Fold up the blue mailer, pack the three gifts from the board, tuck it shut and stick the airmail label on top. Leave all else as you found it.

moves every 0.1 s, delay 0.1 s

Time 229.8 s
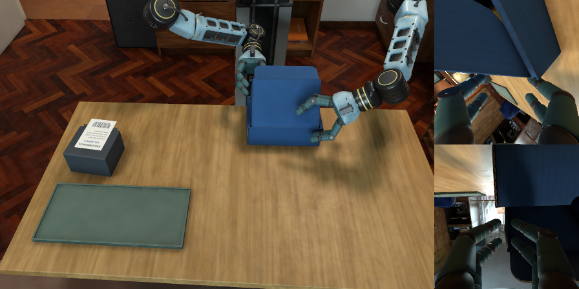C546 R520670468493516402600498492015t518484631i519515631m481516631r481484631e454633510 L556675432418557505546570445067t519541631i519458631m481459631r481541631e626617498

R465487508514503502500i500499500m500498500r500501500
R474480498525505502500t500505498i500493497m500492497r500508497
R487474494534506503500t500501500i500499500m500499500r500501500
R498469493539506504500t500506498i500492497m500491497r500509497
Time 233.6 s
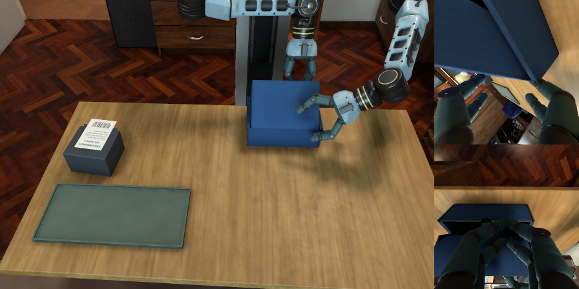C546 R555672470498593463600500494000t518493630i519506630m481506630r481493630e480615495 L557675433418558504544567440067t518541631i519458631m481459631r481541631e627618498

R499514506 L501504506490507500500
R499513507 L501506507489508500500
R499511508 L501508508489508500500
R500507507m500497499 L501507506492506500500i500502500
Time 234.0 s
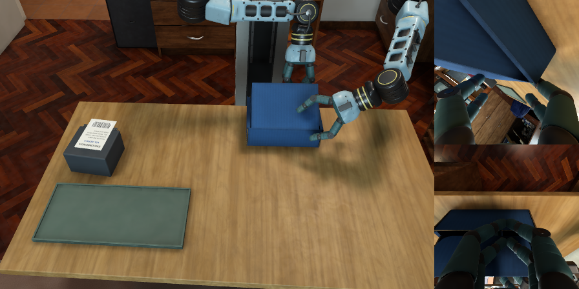C546 R555677472498593463600500494000t518493630i519506630m481506630r481493630e480618496 L557676434418557504538560429068t518542632i519457631m481459631r481541631e628619499

R500503504
Li500503500
Li500504500
hold
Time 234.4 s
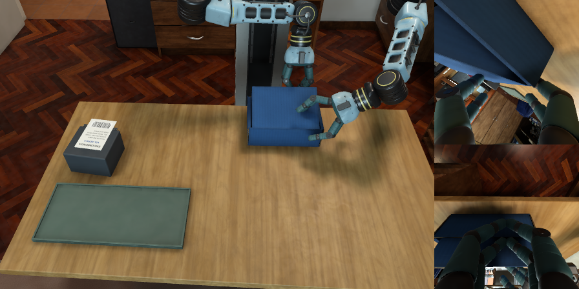C546 R555679474498593463600500494000t518493630i519506630m481506630r481493630e480619497 L557678435418557505534555424069t518542632i519456631m481459631r481541631e629620500

R499498501499500500500 Lt500501499i500502500m500501500r500499500
R497497509497498502500 Lt500497499i500507500m500506500r500493500
R494495516492495504500 Lt500492499i500514500m500514499r500486499
R487494520484488509500t500500499i500499500m500499499r500500499 L501503502497502499500t500487499i500522499m500520498r500481498
R480493517475483514500t500495500i500505500m500505500r500495500e502485495 L502505502495503499500t500502500i500504500m500496500r500504500
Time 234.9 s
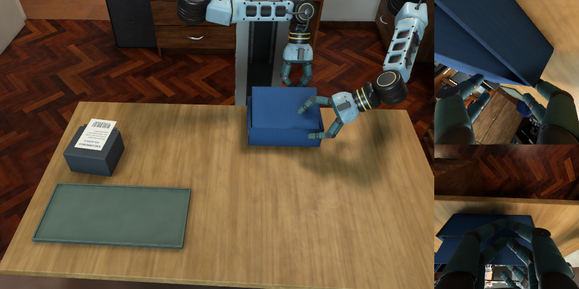C546 R554678477496590457600503498000t518493630i519506630m481506631r481493630e480618497 L557678435418557505534555424064t518537631i519457631m481466631r481533631e629620500

R473494514470479518500t500493501i500508501m500509501r500492501e505481494 L502508502495504500500i500502500
R467495513469478521500t500492501i500510501m500511501r500491501 L501510502495504500500t500507501i500499500
R454497513471478525500t500494501r500493501 L501511502495503500500t500503500
R441500513474479529500m500504500r500496500 L500510502496502499500i500502500
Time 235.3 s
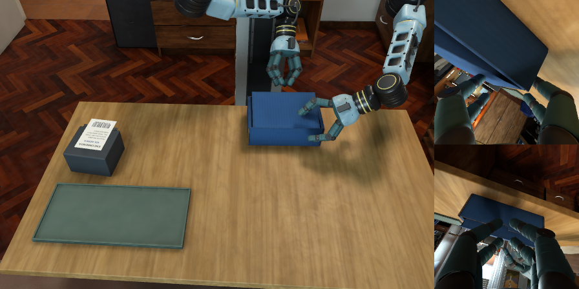C546 R544676481493569427594528518012t518486631i519514631m481515631r481486631e481613495 L558680435418557506530551420067t518541631i519458631m481461631r481538631e628621500

R430503513478481532500 L500508503t500499500
R427504512481484532500t500498500i500503500m500502500r500498500e498488498 L500504502i500504500
R441503508487489525500i500502500e499491499 L501500502i500504500
R460502505491494517500e498498500 L503496502498501498500i500505500
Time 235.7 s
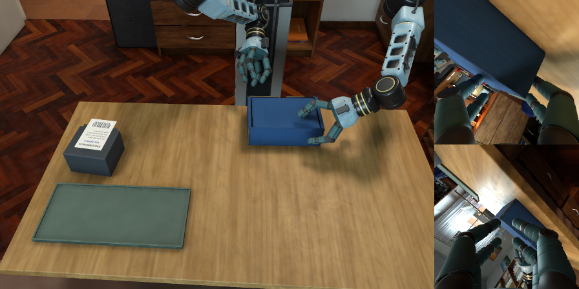C546 R520677486492544411571565526018t518483631i519517631m481518631r481482631e480608494 L558682436418557505529550418067t518541631i519457631m481460631r481540631e627622500

R476503503496496511500e483508502 L504494501
R486505505498496507500m500499500e438543519 L505492501499500498500
R480502503496497508500e409560538 L504492501499500498500i500503500
R472499501494498510500e420547539 L503491501499500498500i500499500
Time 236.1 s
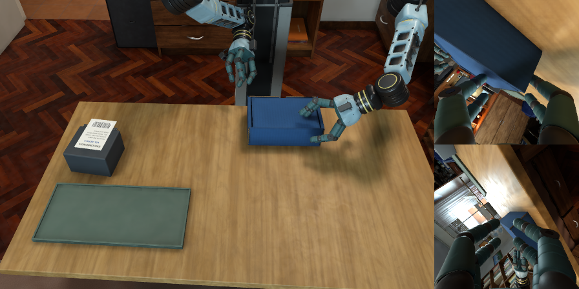C546 R513678487493539408560575527020t518482631i519518631m481519631r481482631e473611495 L560680436419559505530548418063t518540631i519461631m481460631r481540631e629621501

R469498501493498510500e451521528 L502490502499500498500
R468500500493496511500e465503519 L505489502498501496500t500499500i500502500m500502500r500498500
R453502497492494515500e453492525 L509487503494504490500t500494499i500510499m500509499r500491499
R436502492493493518500e437483539 L510483504491507485500t500495500i500504500m500505500r500495500
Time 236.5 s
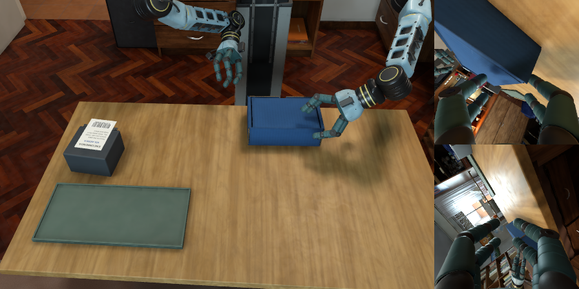C546 R501677487491531405549584523020t518482631i519518631m481518631r481482631e450623507 L561677436422562504531545416062t518540631i519462631m481460631r481539631e632619501

R425501486494495518500e428475553 L510481506488509482500t500495500i500506500m500507500r500493500
R424500480497497515500e433472565 L509480507488509481500i500501500m500502500r500498500
R426499475499499512500e443472573 L510481507488509481500t500495499i500507499m500507499r500493499
R427498471500501510500e456474572 L510483506489509482500t500498500i500502500m500502500r500498500
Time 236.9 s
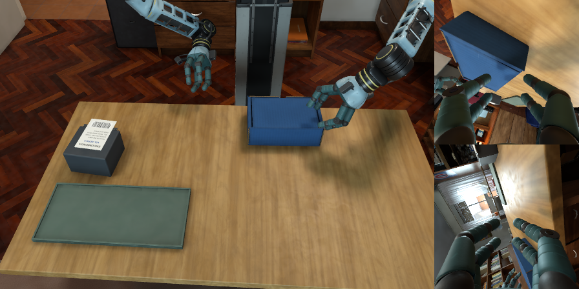C546 R476678481491524403529593520020t518482631i519518631m481518631r481482631e427615524 L565671437437578501530525408050t518534631i519468631m481467631r481533631e637610501

R427498470501502509500e469478566 L508486505490509483500t500496500i500506500m500506500r500494500
R427498469501502509500e480482555 L505490503493509484500t500498501i500501501m500502501r500499501
R426498469502501509500e489485539 L502494502495509485500t500497500i500504500m500504500r500496500
R426498469502501509500e494487526 L499496502497509486500t500492499i500511498m500511498r500489498
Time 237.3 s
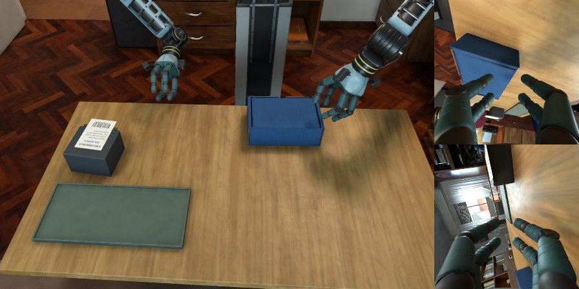C546 R450678471487524404518596521020t518482631i519518631m481518631r481482631e415607547 L568667439454589497523509403042t518530631i519472631m481472631r481528631e638602501

R427497468501502509500 L497498501498509487500t500495500i500503500m500503500r500496500
R432497470501502508500 L497499501499508487500t500495500i500503500m500504500r500496500
R442497474501502507500 L497500501499508487500t500500501i500499501m500499501r500501501
R457497481501502505500 L497500500499508487500t500496499i500506499m500507499r500494499
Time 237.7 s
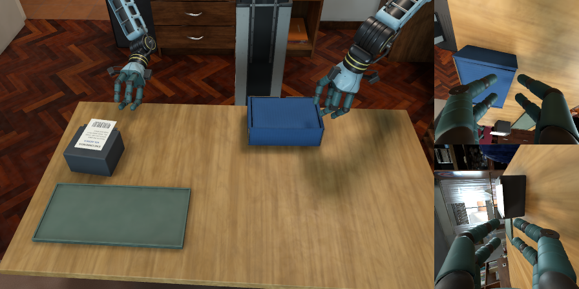C546 R424677461483524404508597523020t518482631i519518631m481518631r481482631e413603555 L568667439469595499514503401031t518524631i519477630m481477631r481523630e634598498

R476497489 L496500501500508488500t500495500i500503500m500504500r500497500
L496500501500508488500t500495499i500506499m500506499r500494499
L496500501499508488500t500499501i500500501m500501501r500500501
R501499500 L497501500499508487500t500496501i500503501m500503501r500497501
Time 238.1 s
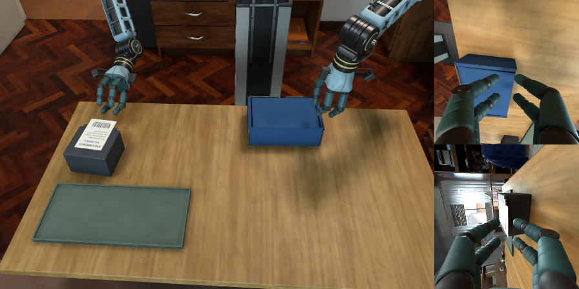C546 R415677457481524405505597524020t518482631i519518631m481518631r481482631e413603555 L566667439484599500504501400022t518520630i519481630m481482630r481518630e627596494

L497501501499508487500i500503501m500503501r500497501
L497500500499507489500t500495500i500504500m500504500r500496500
Lt500496499i500505499m500505499r500495499
L500500501500502497500t500498500i500502500m500502500r500498500
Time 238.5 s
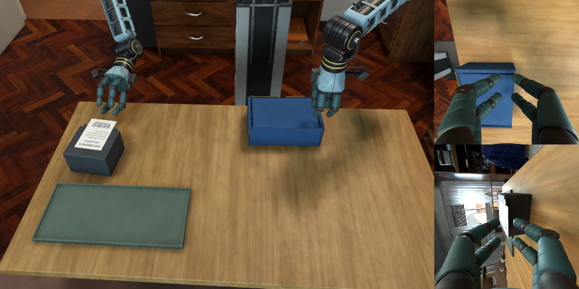C546 R415677457481524405505597524020t518482631i519518631m481518631r481482631e413603555 L565667439499600500495500400015t518516631i519484631m481485631r481516631e620595491

Lt500495498i500506498m500506498r500494498
Lt500499500i500500501m500499500r500500501
hold
Lt500502501i500498501r500502501
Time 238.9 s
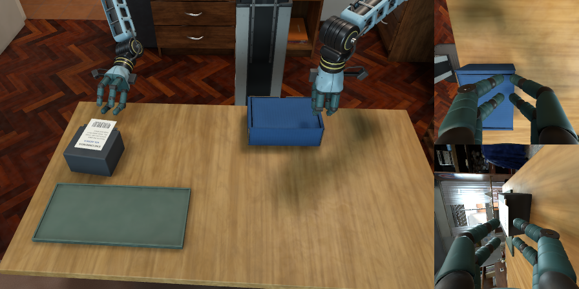C546 R416677457481524405505597524020t518482631i519518631m481518631r481482631e413603555 L565667439500600500494500400008t518512630i519488630m481488630r481512630e619595491

R501499501
R502498501 L501499501
R503498501
hold
hold
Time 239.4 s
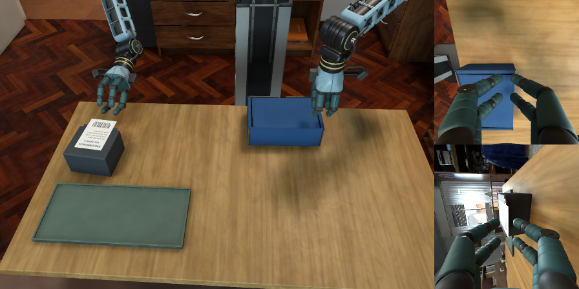C546 R416677457481524405505597524020t518482631i519518631m481518631r481482631e413603555 L565667439500600500494500400011t518514631i519486631m481486631r481514631e619595491

hold
R500505490496499501500
R499509480493499502500
R498510473
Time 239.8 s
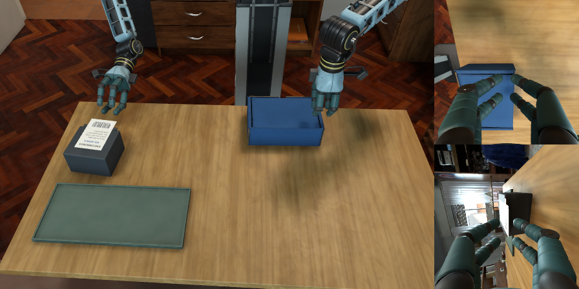C546 R416677456481523405505597523020t518482631i519518631m481518631r481482631e413603554 L565667439500600500494500400011t518514631i519486631m481486631r481514631e619595491

R498506474497499501500
R499501483
R500499493499500500500
hold
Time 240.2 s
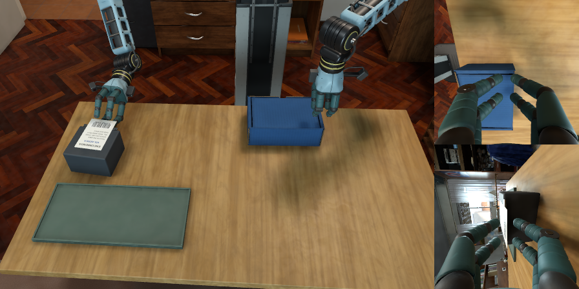C546 R415680447483518403503598518020t518482631i519518631m481518631r481482631e416608545 L565667438500600500494500400011t518514631i519486631m481486631r481514631e619595491

Rt500506500i500494500m500494500r500505500
hold
Ri500494500m500494500r500505500
Rt500506500i500494500m500494500r500505500
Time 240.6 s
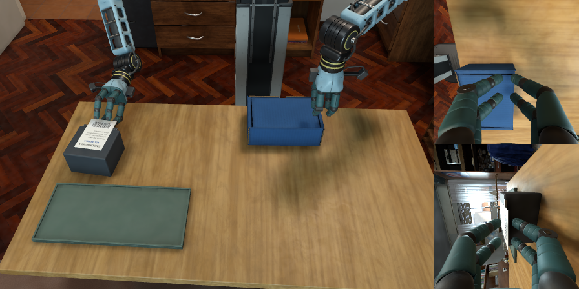C546 R415680446482517403503598517013t518486631i519515631m481514631r481484631e416608545 L565667439500600500494500400011t518514631i519486631m481486631r481514631e619595491

Rt500506500i500494500m500494500r500505500
Rt500506500i500494500m500494500r500505500
Rt500505500i500494500m500494500r500505500
Rr500505500
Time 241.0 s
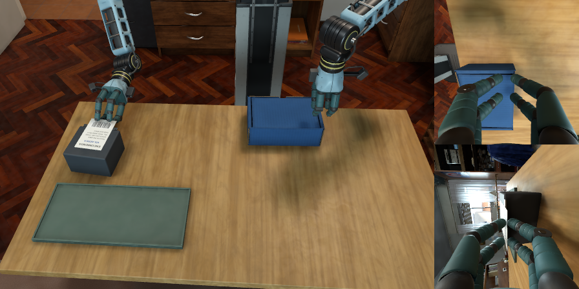C546 R415680446482517403503598517000t518492631i519509632m481508631r481490631e416608545 L565667439500600500494500400011t518514631i519486631m481486631r481514631e619595491

Rt500503498i500496498m500496498r500503498
Rt500507496i500490495m500491495r500509495
Rt500511494i500484491m500485491r500514492
Ri500484491m500484491r500515492
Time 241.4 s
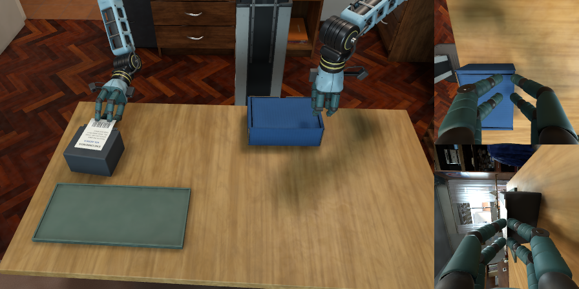C546 R415680446482517403503598517000t518494631i519507632m481506631r481492631e416608545 L565667439500600500494500400011t518514631i519486631m481486631r481514631e619595491

R501497501
R501490504498500500500i500485492m500485492r500514493
R502480508496500501500
R504469514493500501500
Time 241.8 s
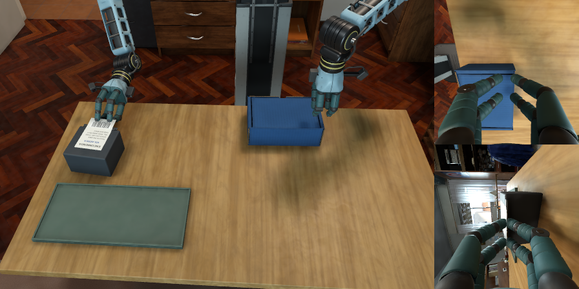C546 R415679446482517403503599516000t518494631i519506631m481505631r481493630e416608545 L565667438500600500494500400011t518514631i519486631m481486631r481514631e619595491

R509462517491500502500
R524466519492499501500
R541474519494498501500
R556485518496497501500
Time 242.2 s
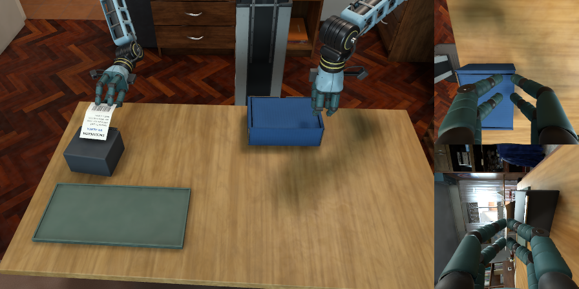C546 R418667451482508402502600508000t518494631i519506631m481505631r481493630e413604552 L565667439500600500494500400011t518514631i519486631m481486631r481514631e619595491

R564493517497496500500
R568498516498496500500e504509482
R569499516499496500500e507513476
R569499515499496500500e509515472
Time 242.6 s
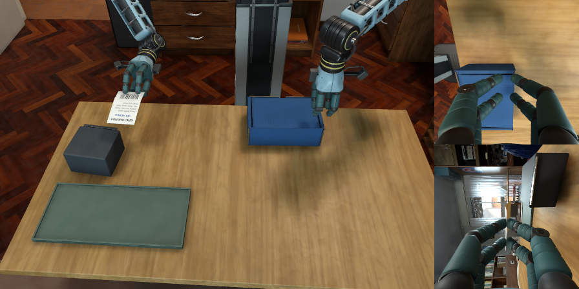C546 R439664457485505401501600505000t518494631i519506631m481505631r481493630e414605552 L565667439500600500494500400011t518514631i519486631m481486631r481514631e619595491

R569500516500496500500e512519470
R569500516500496500500e515522468
R569500516499496500500e520526465
R569500514499497501500e525529463
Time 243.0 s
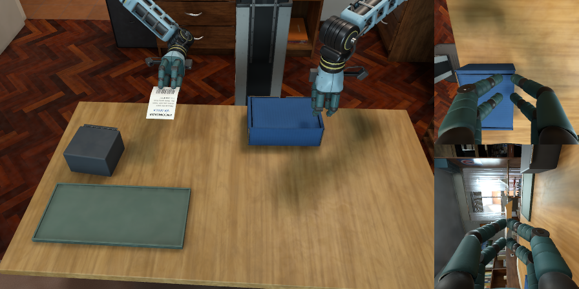C546 R463664462489505401501600505000t518494631i519506631m481505631r481493630e417611541 L565667439500600500494500400011t518514631i519486631m481486631r481514631e619595491

R569500513500497500500e531531462
R569500510500497500500e537532463
R569501508501497500500e542532465
R570502505501498500500e548532467
